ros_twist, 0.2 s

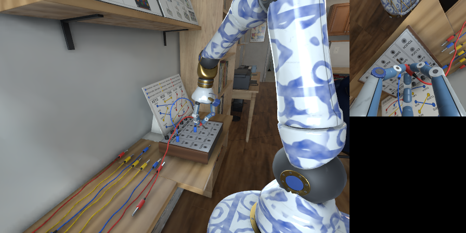R 401 -235 163, 11 2 -99, 90 41 11, 13, tips 0 -14 145, 14 6 145, -13 7 146. Base. Camera 120 356 459, 53 -76 -39, -83 -56 -4

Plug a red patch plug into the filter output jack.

twist: {linear: {x: 0.022, y: -0.167, z: 0.003}, angular: {x: 0.55, y: -0.90, z: 0.00}}
gripper: {position: 0.010}
thumb: {thumb_x: 0.000, thumb_y: 0.000, thumb_z: 0.000}
index: {index_x: 0.000, index_y: 0.000, index_z: 0.000}
middle: {middle_x: 0.000, middle_y: 0.000, middle_z: 0.000}
cmd_vel: {linear: {x: 0.000, y: 0.000}, angular: {z: 0.00}}
